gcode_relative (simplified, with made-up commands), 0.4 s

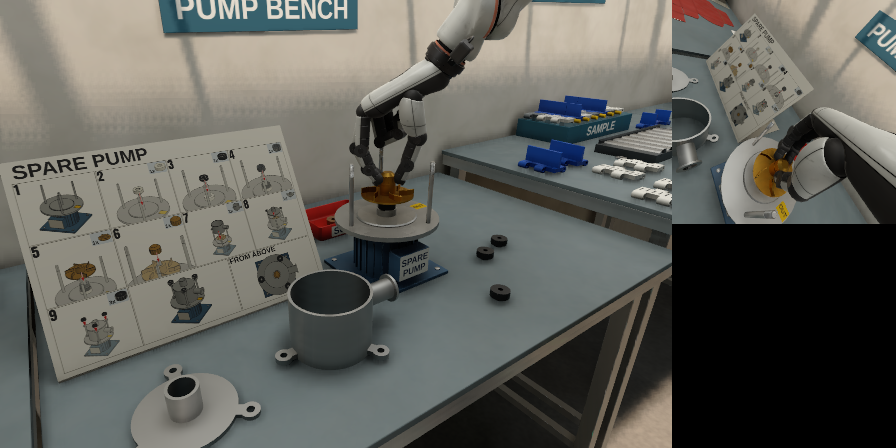R 637 93 190, -1 0 -100, 94 34 -1, 16, tips 16 48 175, 33 82 176, 9 87 177, -14 61 79, -31 60 72. Base. Camera 215 708 426, 61 -68 -41, -75 -66 -1

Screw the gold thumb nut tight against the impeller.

G91 G1 X0.0 Y0.0 Z0.0 A-0.3 B0.1 C-10.8 S1.2
M100 (thumb) 1.7 -0.6 -0.1
